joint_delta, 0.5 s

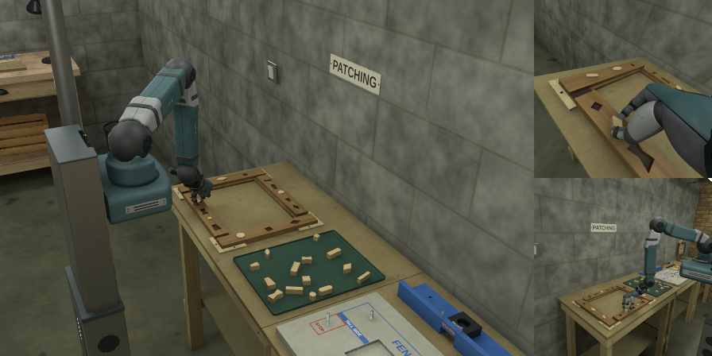R joints -45 67 117 -46 33, 377 358 38, -12 34 -93, 95 33 -1, 7, tips 15 30 124, 16 60 126, 7 44 68. Torso joints 862. Base. Camera -255 -1377 1073, 42 78 -46, 88 -47 0

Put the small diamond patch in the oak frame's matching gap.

R499500500500500513t500492500i499511499m500500502 B500500500
